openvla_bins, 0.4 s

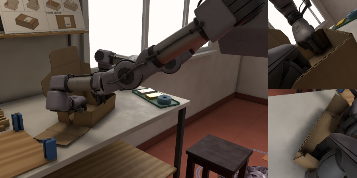R -135 72 1230, 11 80 58, -35 58 -74, 15, tips 15 32 122, 22 61 125, 5 62 125, -12 45 59, -28 40 53. L -224 118 1112, 8 73 68, -23 68 -70, 0, tips 21 -44 80, 21 -50 125, 5 -43 74, -11 -40 66, -27 -37 60. Base. Camera 472, 3 -95 -31

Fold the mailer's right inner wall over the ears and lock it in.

130 113 124 122 133 133 44 128 129 128 128 129 128 128 127 128 128 128 128 128 128 128 128 128 128 128 128 128 0 128 128 128 128 127 128 128 128 128 128 128 128 128 128 128 128 128 128
